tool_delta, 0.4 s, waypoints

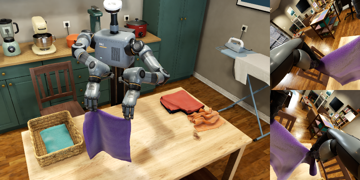R -189 711 952, -2 99 -13, -15 -14 -98, 0, tips 16 37 124, 24 51 125, 6 51 125, -13 48 121. L -19 715 900, -3 99 -14, 24 14 96, 0, tips 14 -40 124, 23 -45 123, 6 -55 128, -13 -48 121. Base. Camera 1915, 2 53 85, 100 -3 0

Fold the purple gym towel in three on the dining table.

R511501512499500497500t506536482i498478489m500489494r500500500 L488505512500500497501t508465483i499516491m500517491r499499500 B500500500
